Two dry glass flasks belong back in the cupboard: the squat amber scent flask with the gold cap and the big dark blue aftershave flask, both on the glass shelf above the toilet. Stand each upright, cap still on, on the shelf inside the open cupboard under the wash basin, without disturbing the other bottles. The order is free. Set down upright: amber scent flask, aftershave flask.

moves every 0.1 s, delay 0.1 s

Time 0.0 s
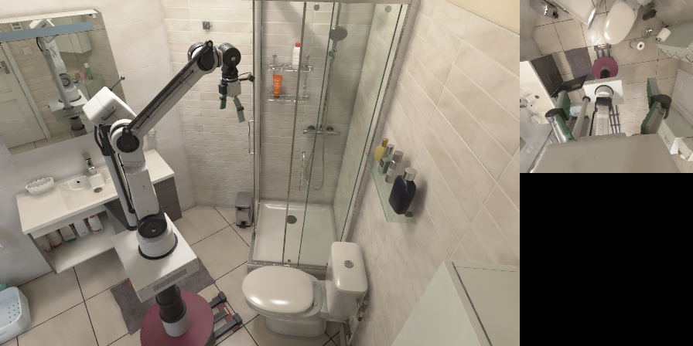C538 R469653545500600500560500420126e373655502

hold
B505500500
B518500500
B535500499
B547499499
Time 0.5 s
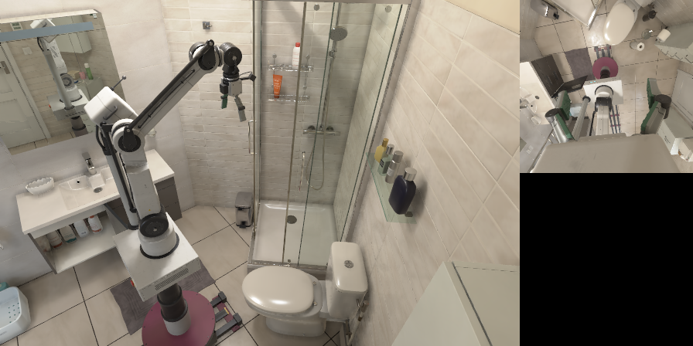C538 R474653549500600500560500420126e378655506

B551499499
B546500500
B534500500
B517500500
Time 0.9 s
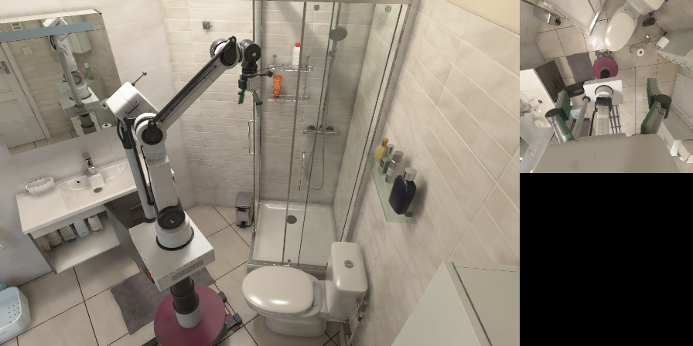C538 R491653562499600500560500420126e394655517

hold
hold
hold
hold
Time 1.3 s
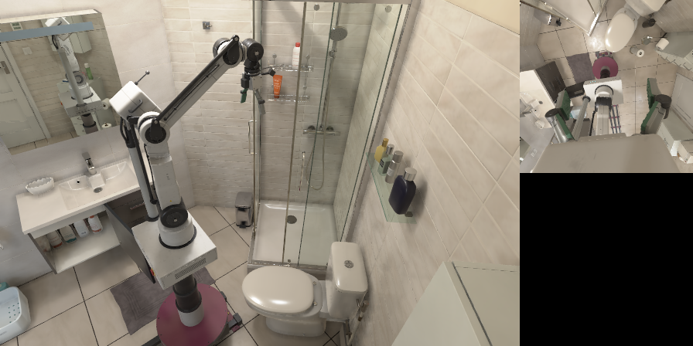C538 R490653561500600500560500420126e394655518

hold
hold
R510504504501501498469
R522508509502503496500
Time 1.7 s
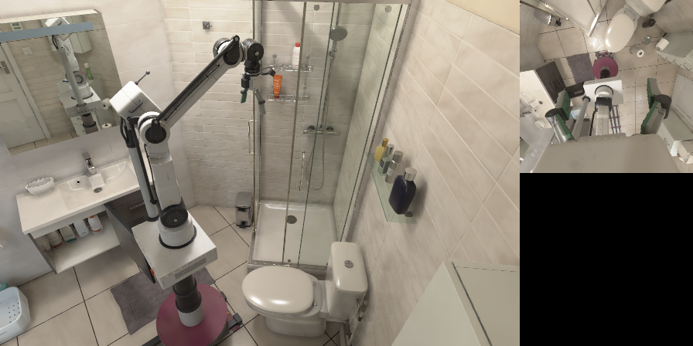C538 R491653561500600500560500420123e394655518

R537514514504505494500
R550518518506507492500
R561522520507508490500
R567523521507509488500
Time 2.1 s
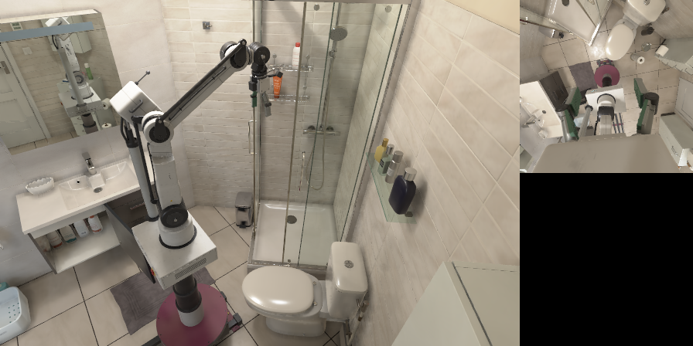C538 R505658567507600505555500416095e399655520

R570524520507510486500
R572524518507510486500
R573525516507511485500
R574525514507511485500
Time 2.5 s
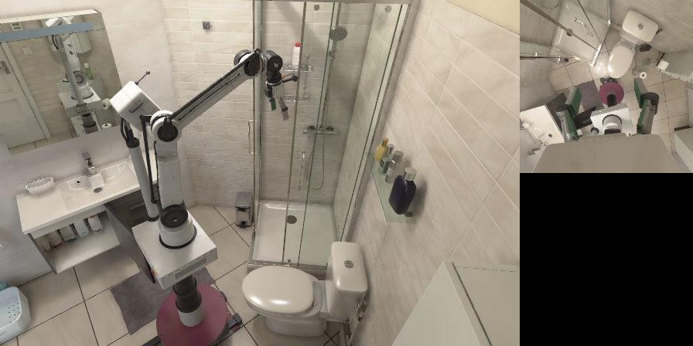C538 R527666573522597511545500411095e407655523

R575525511507511485500
R575524508506510485500
R575524505506510484500
R575524503505511483500
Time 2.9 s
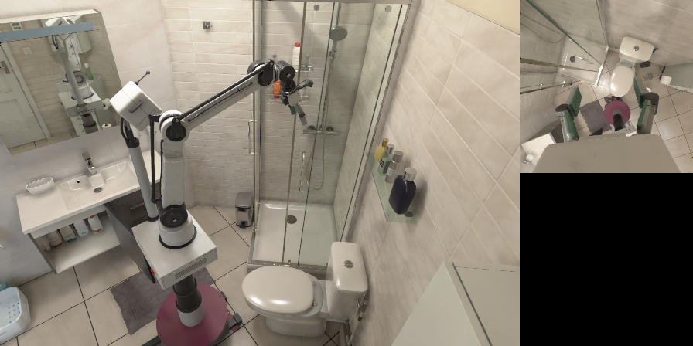C538 R548673577536592514536500407095e412656525

R575524500505511483500
R575524497504512482500
R575524493504512482500
R574524489503512482500
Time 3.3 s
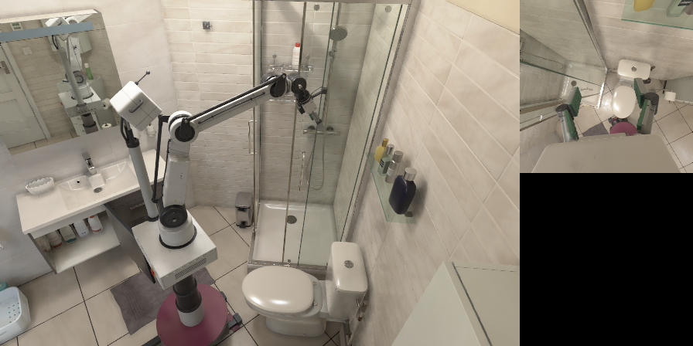C538 R574682577555582513523500403095e423659528

R573524486503512481500
R573524482502513480500
R571524479502513480500
R569524475501513479500
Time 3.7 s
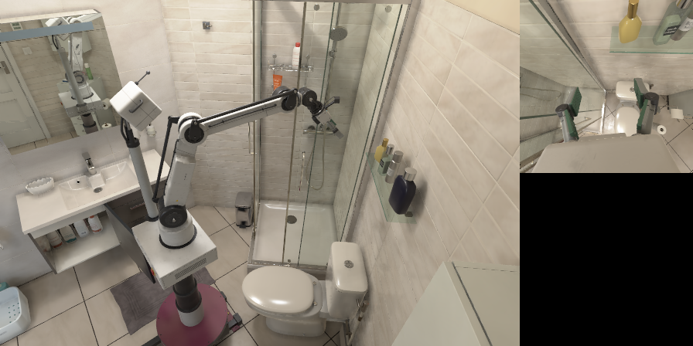C538 R597690573572569507509500400095e432662530

R564524472500513480500
R557522471499513481500
R545518475499511484500
R533513480499508487500
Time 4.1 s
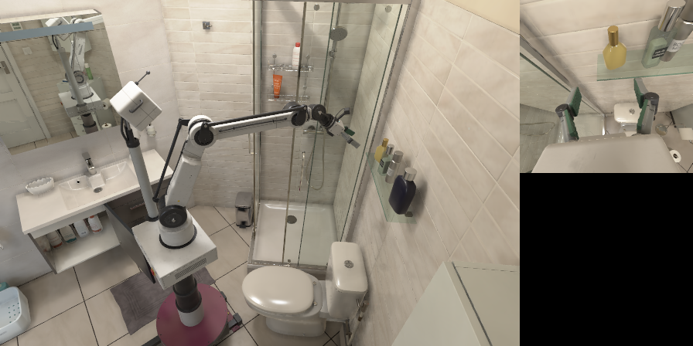C538 R617697565584553496495500400095e441666531

R519508487
R509504493500503495500
hold
hold
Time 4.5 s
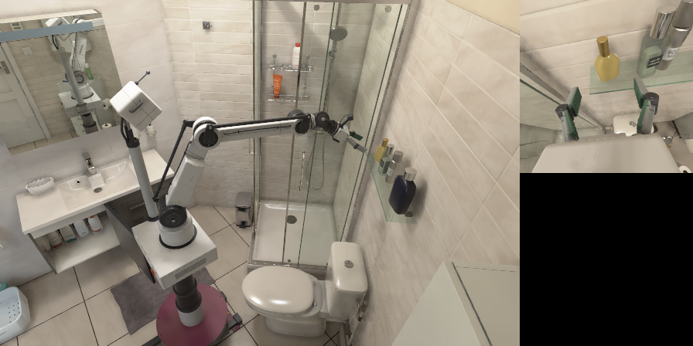C538 R621699561588547492491500400095e443667531

hold
hold
R508505499
R518512498
R531521496
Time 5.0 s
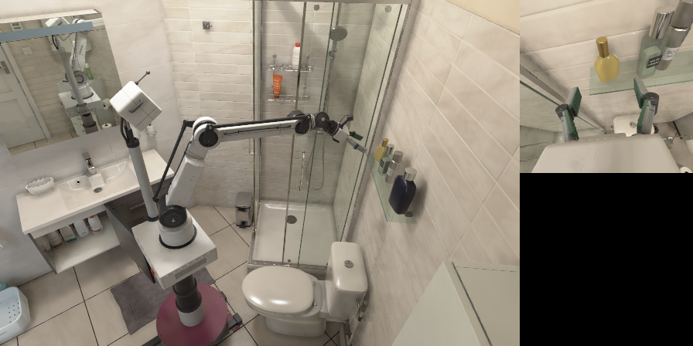C538 R622699561588546492491500400095e445668532

R540527494
R545526494
R546521494
R545514494
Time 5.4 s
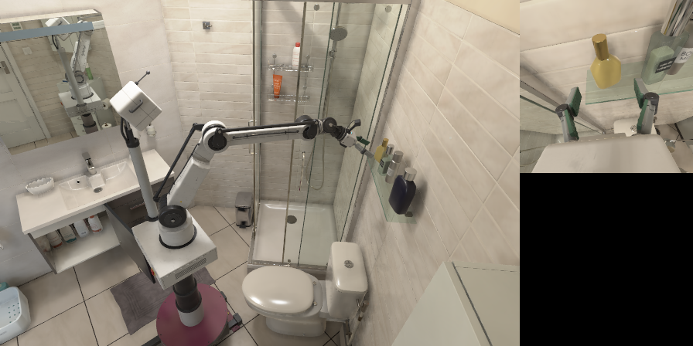C538 R635707560588547492491500400095e457676534

R540508495
R534505495
R527503496
R518502497
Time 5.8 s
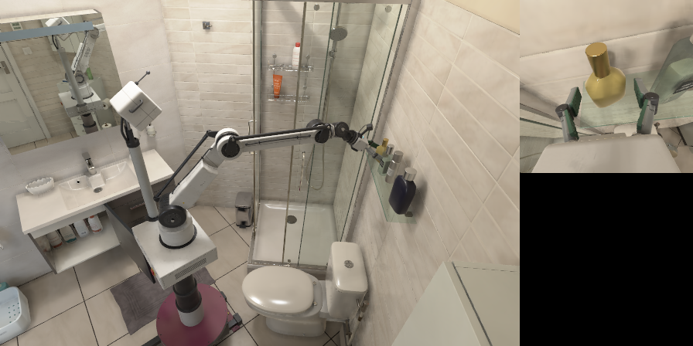C538 R647710559588547492491500400095e469685535

hold
hold
R500500500500500500460
R500500500500500500460
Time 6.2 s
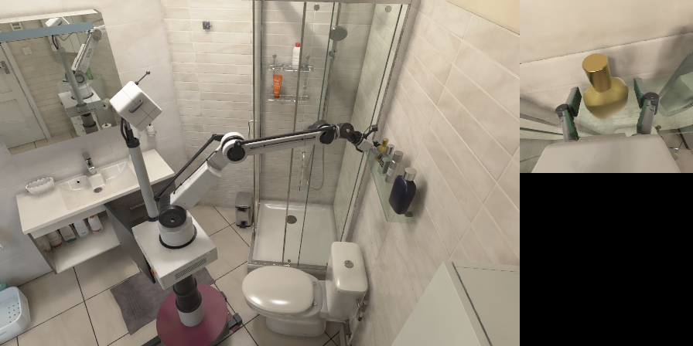C538 R651711558588547492491500400095e471687535

R500500500500500500460
hold
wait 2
R500500500500500500460
R500500500500500500460
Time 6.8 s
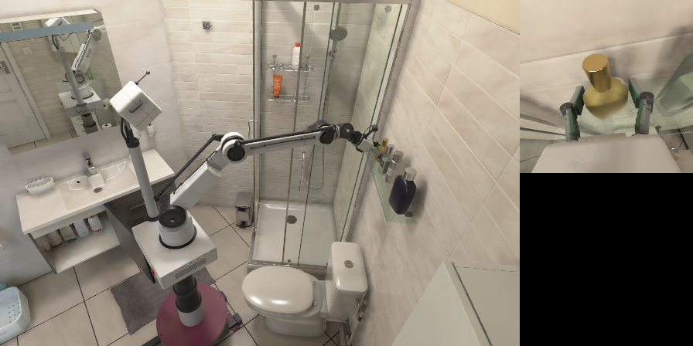C538 R651710558588547492491500400066e471687535

R500500500500500500490
R500500500500500500490
R500500500500500500490
R500497500
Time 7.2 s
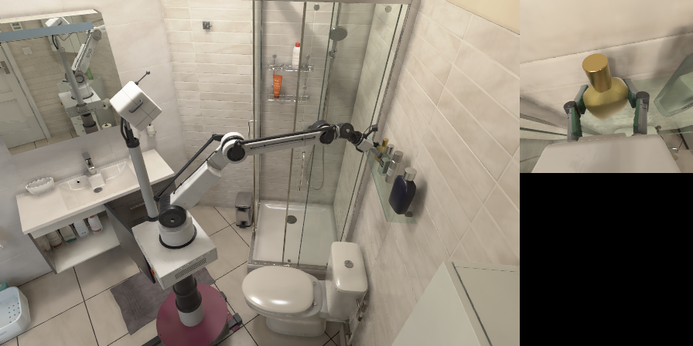C538 R651710558588547492491500400063e471687535

R500493500
R500489500
R500487500
R500490500
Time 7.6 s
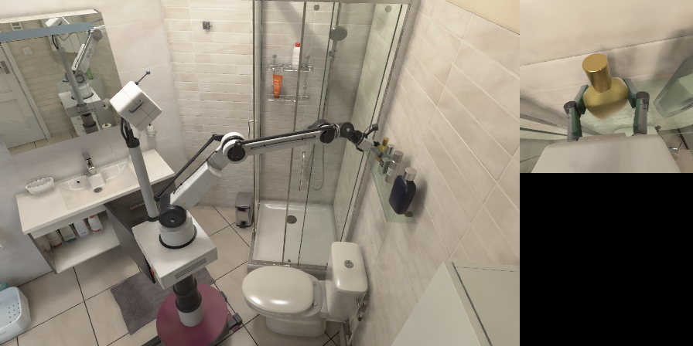C538 R651708558588547492491500400063e471688535

R500494500
hold
hold
hold
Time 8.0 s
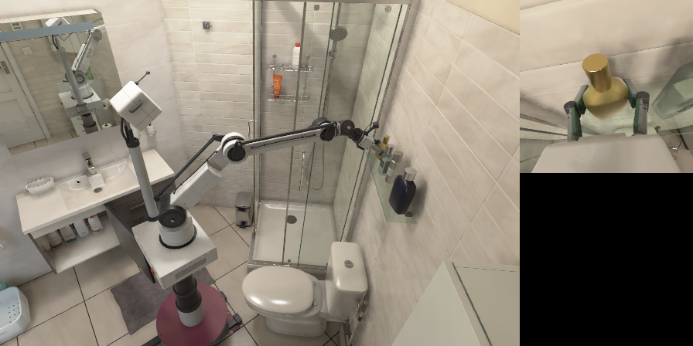C538 R651707558588547492491500400063e471688535

hold
R489497503
R477494506
R459491509
R445491511
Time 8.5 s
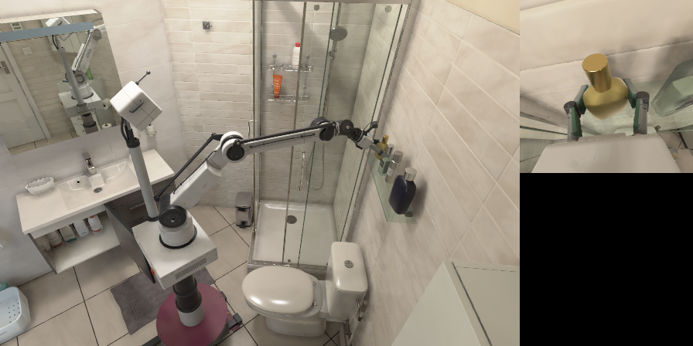C538 R647706559588546492491500400063e466683535

R436497512500499501500
R430505513500498501500
R430518514500497501500
R432530515500496501500
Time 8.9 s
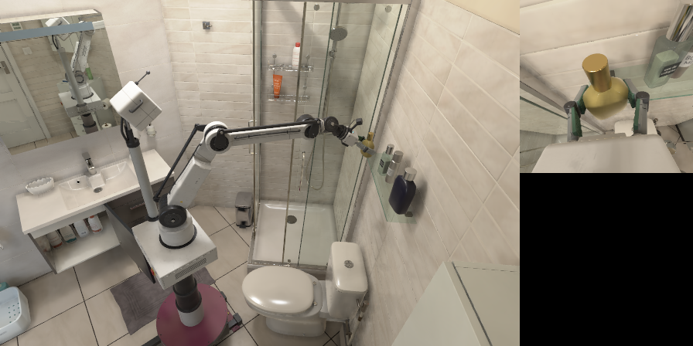C538 R627705562588546493492500400063e446669532

R438542516500495501500
R444550516500494501500
R451557517500493501500
R457562517500492501500
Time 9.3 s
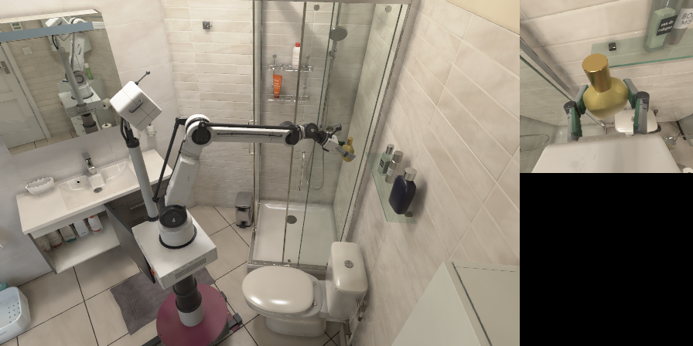C538 R608718567589546498497500400063e433662530

R460565517500491501500
R461565517500491501500
R458564516500490501500
R455562515500490502500
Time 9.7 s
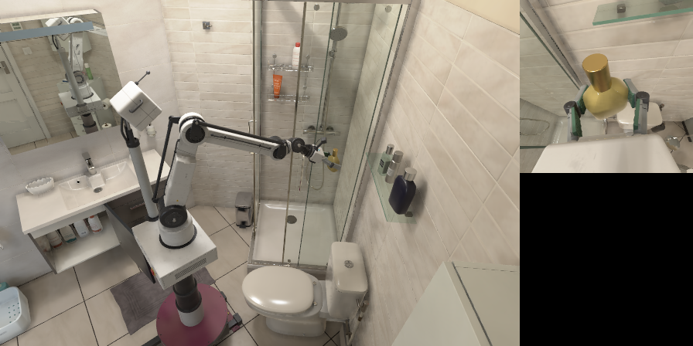C538 R595738572589546506507500400063e430661530

R451559512500490502500
R449556511500491501500
R445553509499491501500
R443551508499491501500
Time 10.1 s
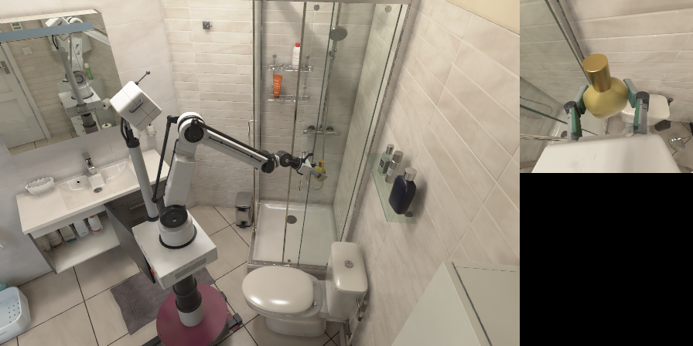C538 R579757576588546515517500401063e428661530

R440548506499491501500
R437545504500491501500
R435542503500491501500
R433538501500490501500
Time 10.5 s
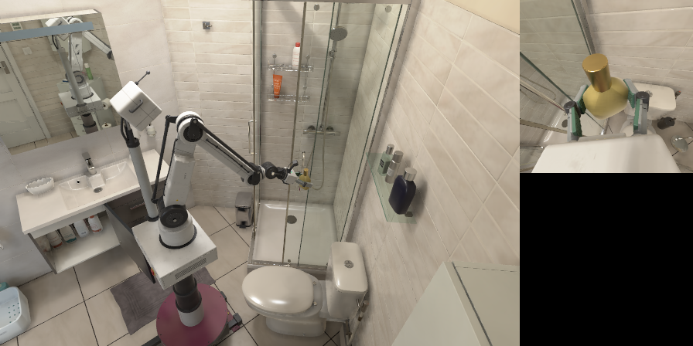C538 R560773577586546524527499404063e427661531

R435533500500491502500
R438528499500492502500
R449521499500493501500
R460515499500495501500
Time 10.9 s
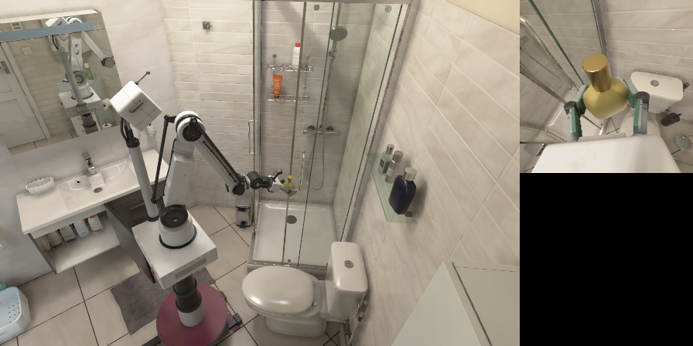C538 R540783577583546532536500407063e426660531

R476509499
hold
hold
hold
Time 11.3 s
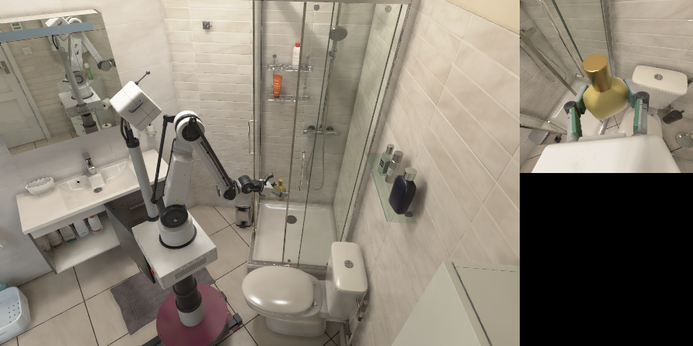C538 R532786577581547535539500408063e426660531

hold
B499500500
B498500503
B495500509
B490500517
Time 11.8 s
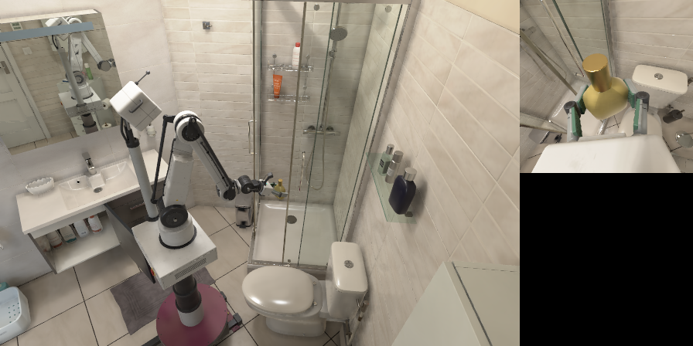C538 R531786577581547535539500408063e425660531

B486500524
R499499499500499500500 B481501530
B477501536
R499499500 B473502542
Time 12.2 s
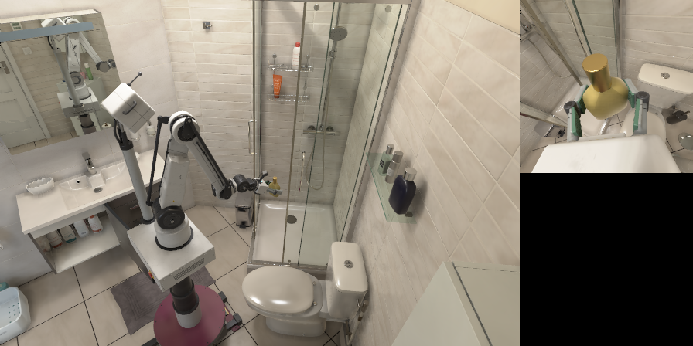C538 R521786584578547541546500411063e417660529

B469503549
B464505555
B459507560
B455510564
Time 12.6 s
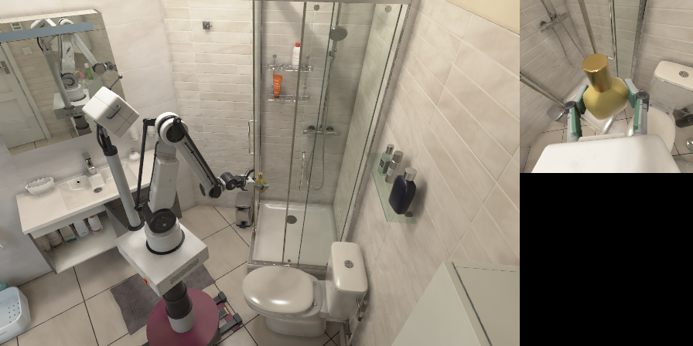C538 R497786595571547552559500419063e401660526

B451513569
B447516573
B444520577
B443526580
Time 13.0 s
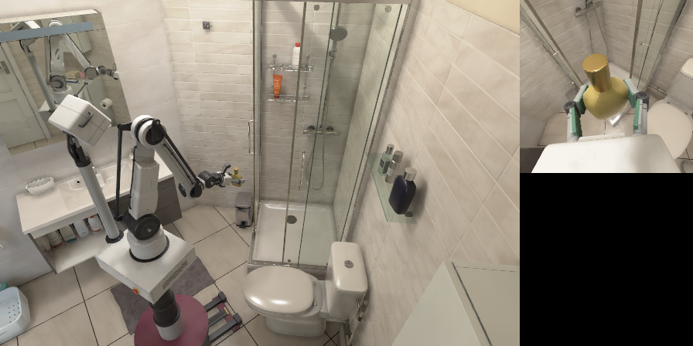C538 R457786605559547566574500433063e376660518

B442530583
B440534584
B441540586
B443545587
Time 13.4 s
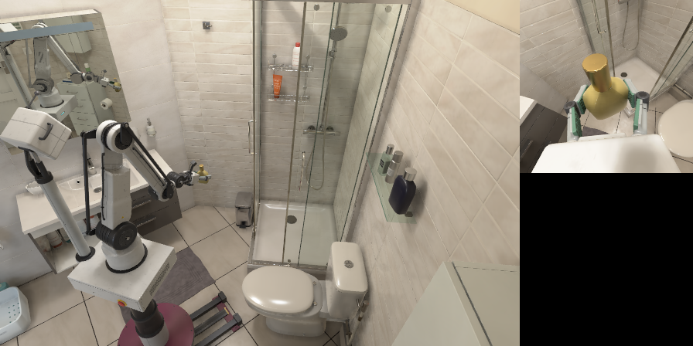C538 R403786610541547578588500453063e344660507

B445548588
B448551587
B452553587
B457555586
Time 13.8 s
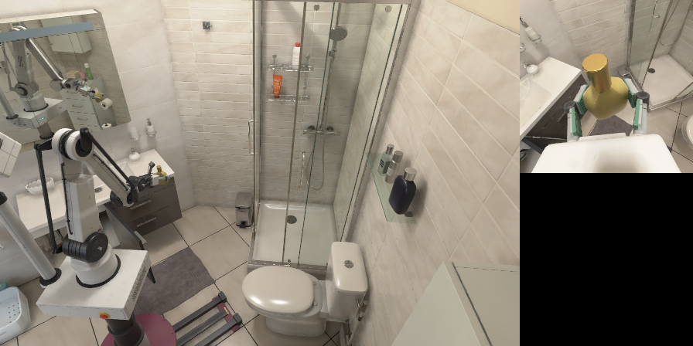C538 R340786605520547586597500477063e310660491

B463556584
B467556581
B472555579
B477553576
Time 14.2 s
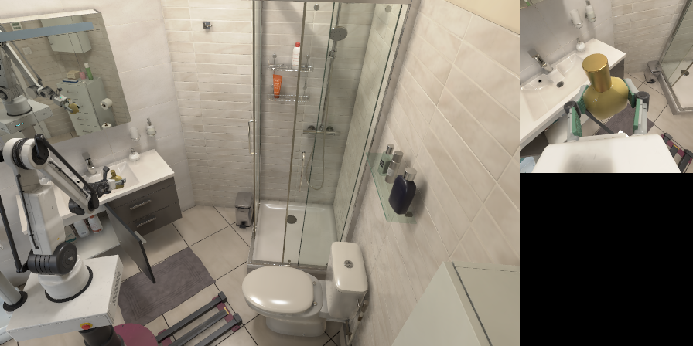C538 R279786593499547588600500501063e277660475

B481549572
B486546567
B490542562
B492538557
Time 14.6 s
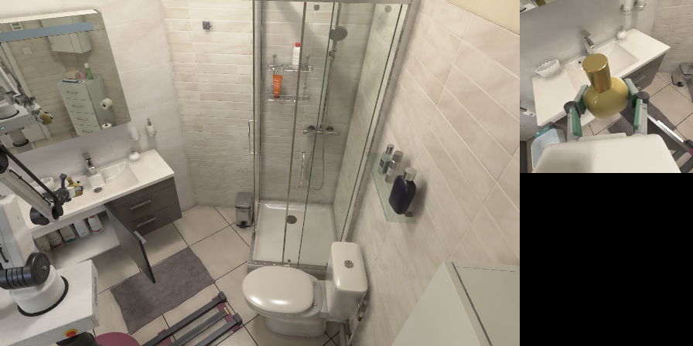C538 R229786575480547586598500522063e252660461

B495534552
B497530546
B498525540
B499521534
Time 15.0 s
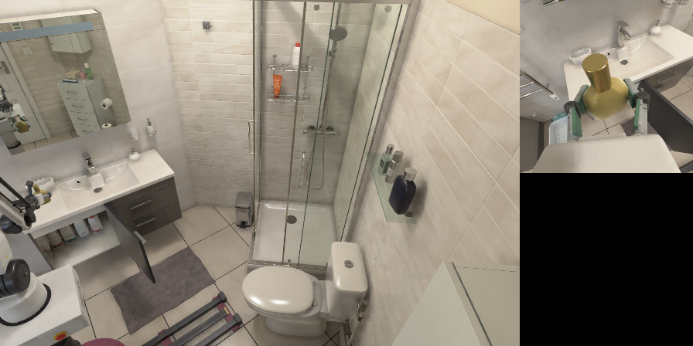C538 R196786560468547582593500536063e236660451

B500516527
B500512520
B500508514
hold
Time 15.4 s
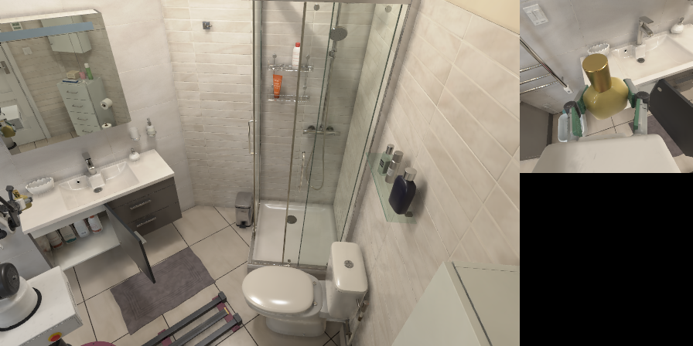C538 R180786551462547580590500543063e230660447

hold
hold
hold
hold
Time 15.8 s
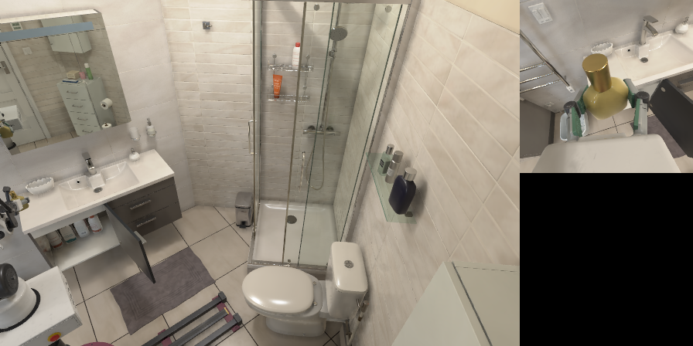C538 R179786551461547579590500544063e230660447

hold
hold
hold
R500501500
R500503500e500503500
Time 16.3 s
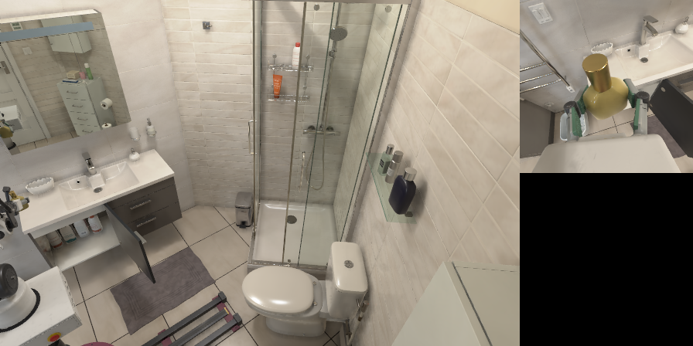C538 R179786550461547579590500544063e230660447

R500507500e500507499
R500511500e501512498
R500516500e501517498
R500520500e501521498
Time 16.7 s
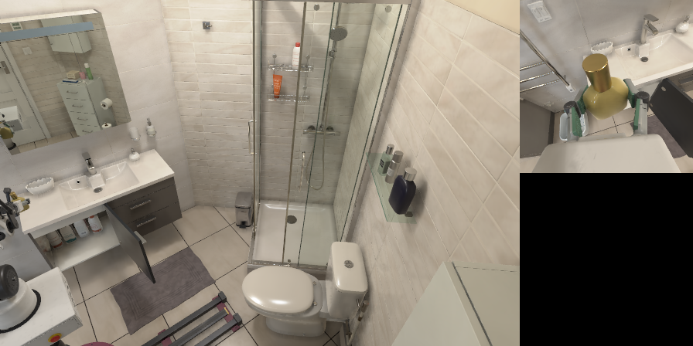C538 R179789551461547579590500544063e229663447

R500524500e501525499
R500528500e500528500
R500532499e498530504
R500534500e497531507
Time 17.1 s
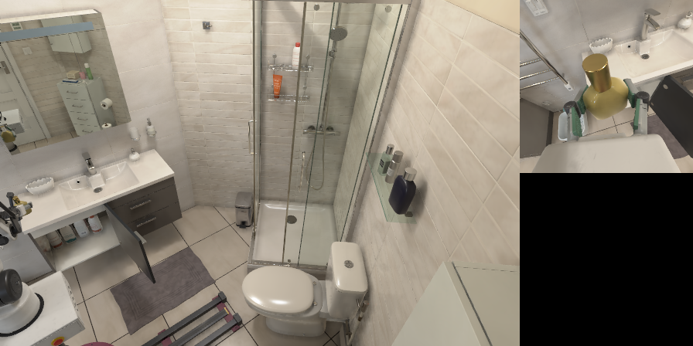C538 R179798551461547579590500544063e229672447

R500534500e497531507
R500531500e499529502
R500528500e500528501
R500527500e501528498
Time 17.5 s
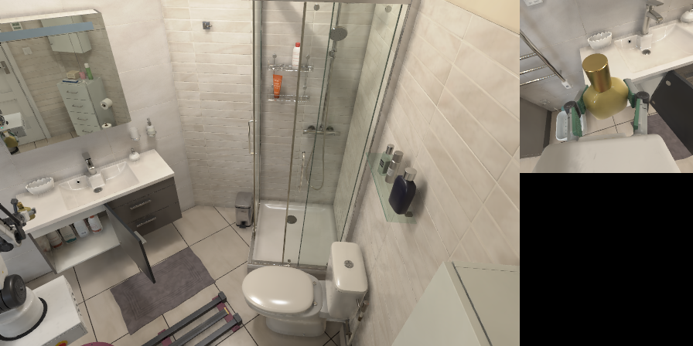C538 R179808551461547579590500544063e228681449

R500529500e500529499
R500529500e500529500
R500528500e501528499
R500528499e500528499
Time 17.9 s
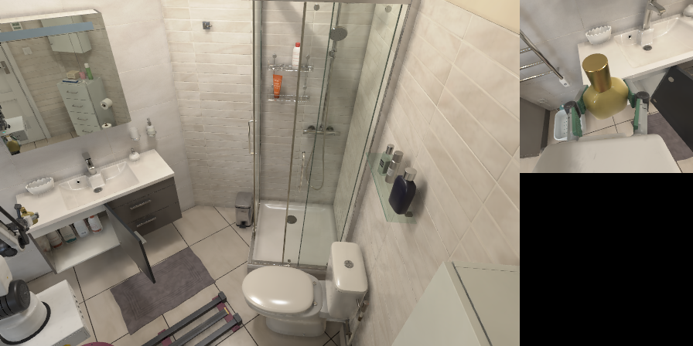C538 R179817551461547579590500544063e228690449

R501527499e501528497
R501529500e501529498
R500528500e501528499
R500528500e500528500
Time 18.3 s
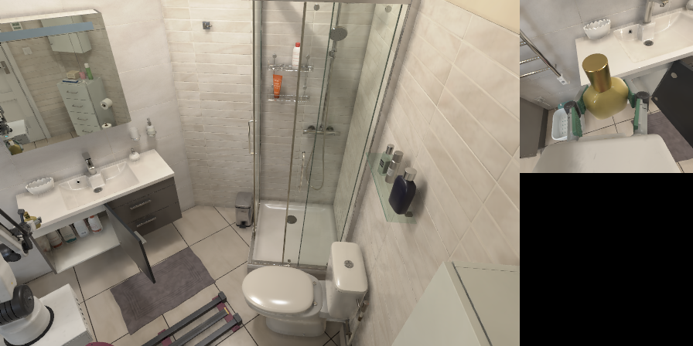C538 R179826550461547579590500544063e228700449

R500527500e501527498
R500527500e501527498
R500526500e501527499
R500528500e500528499
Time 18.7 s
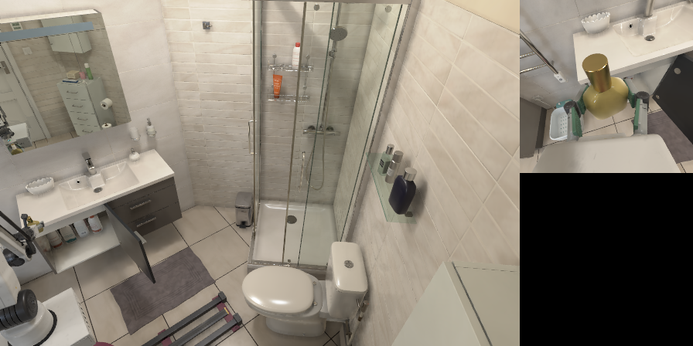C538 R179835551461547579590500544063e228708449

R500528499e500528499
R500528500e500528500
R500527500e501528499
R500528500e501529499
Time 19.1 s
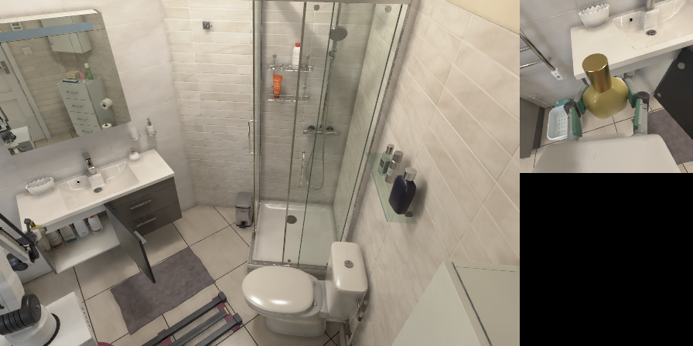C538 R179844551461547579590500544063e228717449

R500530500e500530499
R500531500e499530501
R500529500e500529501
R500528500e501528499
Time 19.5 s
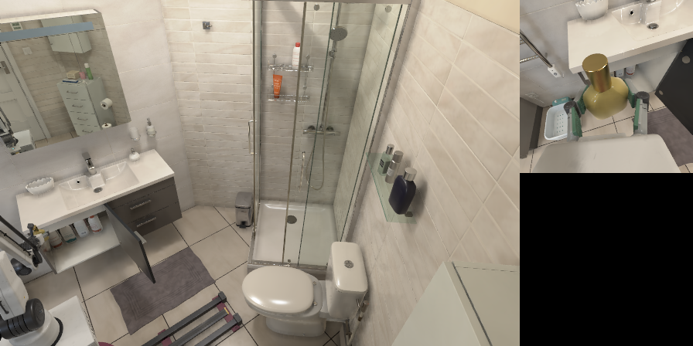C538 R179854551461547579590500544063e228727449

R500528499e501528499
R500528499e500528499
R500528500e501528499
R500527500e501527498
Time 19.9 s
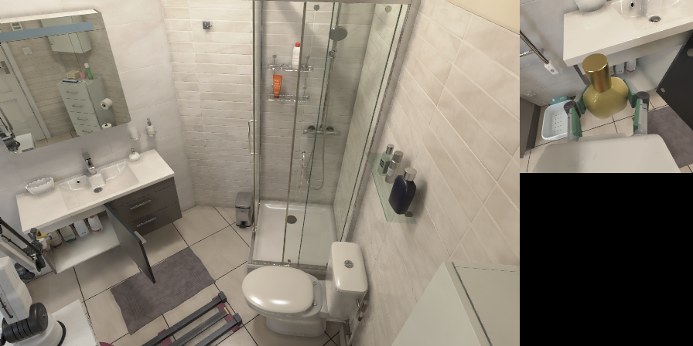C538 R179863550461547579590500544063e228736449

R500526500e501526498
R500526500e501526499
R501526500e501526498
R501526500e501526498
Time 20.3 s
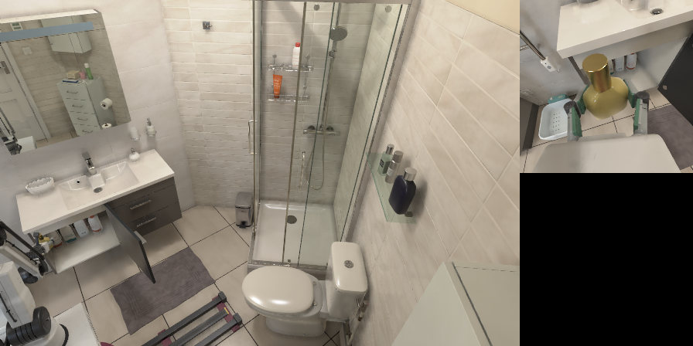C538 R179871551461547579590500544063e228744449

R500525500e501526498
R500526500e501527497
R500526500e502527496
R500524500e502526494
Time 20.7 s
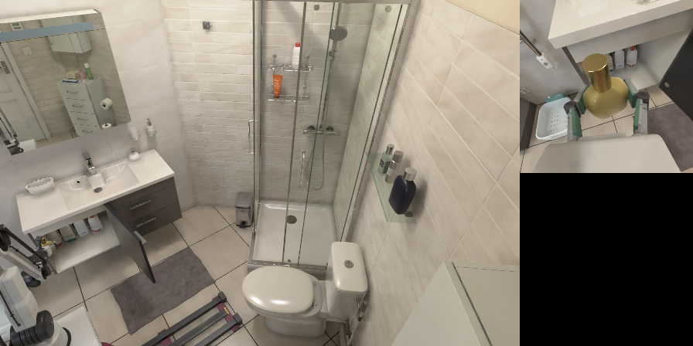C538 R179879551461547579590500544063e229752449

R500520500e504524492
R500516499e503519493
R500512499e502513496
Re500507500
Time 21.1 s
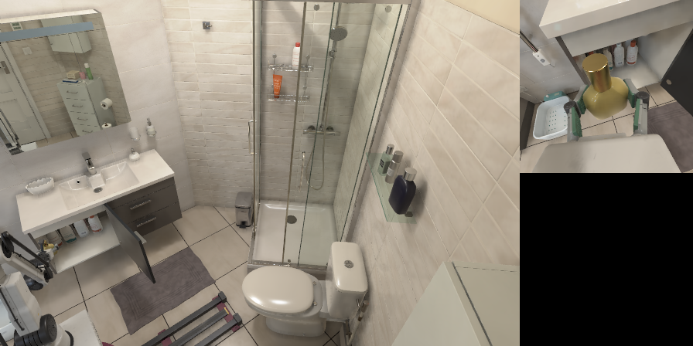C538 R179885550461547579590500544063e230759446

R500504500
hold
hold
hold
hold
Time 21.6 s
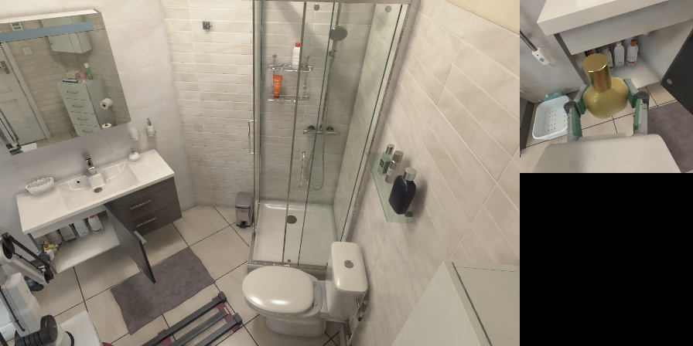C538 R179886550461547579590500544063e230760447

R500503500e500503500
R500509500e500510499
R500517500e500518499
R500522500e500522499
R500520500e500521499
